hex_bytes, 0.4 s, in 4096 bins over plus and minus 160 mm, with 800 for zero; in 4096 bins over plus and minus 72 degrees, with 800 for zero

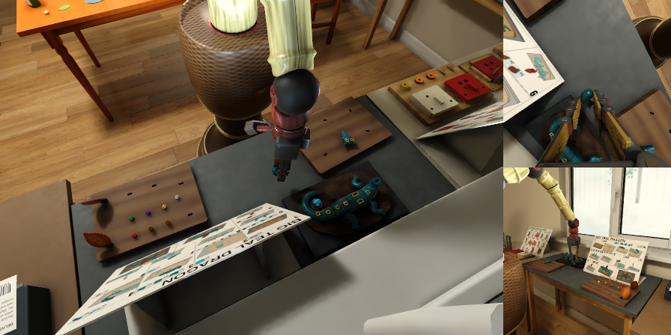R 71 605 350, 0 100 0, 11 0 99, 24. Camera 694, -1 86 51, 100 2 0

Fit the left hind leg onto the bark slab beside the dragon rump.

60B7BE7E67FF7F9341E22
